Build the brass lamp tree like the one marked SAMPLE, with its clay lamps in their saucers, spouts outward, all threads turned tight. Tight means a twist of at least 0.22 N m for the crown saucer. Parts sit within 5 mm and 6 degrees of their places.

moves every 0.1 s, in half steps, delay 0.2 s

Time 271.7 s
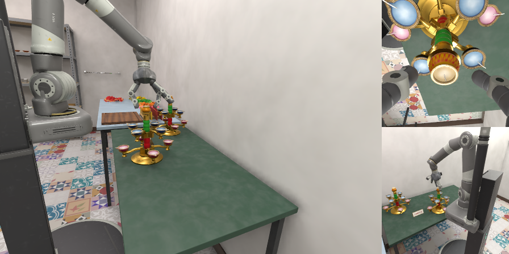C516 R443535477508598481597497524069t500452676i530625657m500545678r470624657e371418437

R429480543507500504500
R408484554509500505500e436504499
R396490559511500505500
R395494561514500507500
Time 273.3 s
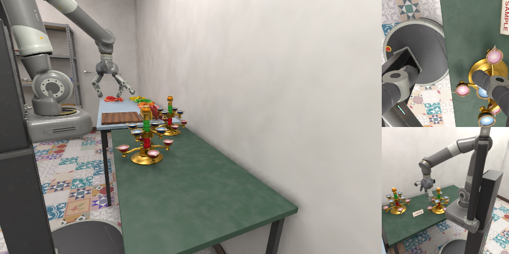C516 R385529507500600500597500524069t500452676i530625657m500545678r470624657e345420427

hold
hold
hold
hold
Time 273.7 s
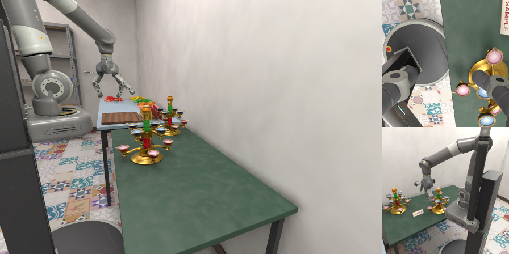C516 R385529507500600500597500524069t500452676i530625657m500545678r470624657e345420427

hold
hold
hold
hold
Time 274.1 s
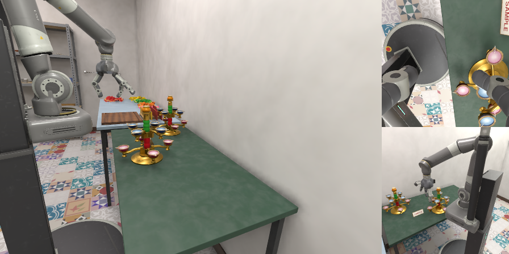C516 R385529507500600500597500524069t500452676i530625657m500545678r470624657e345420427

done
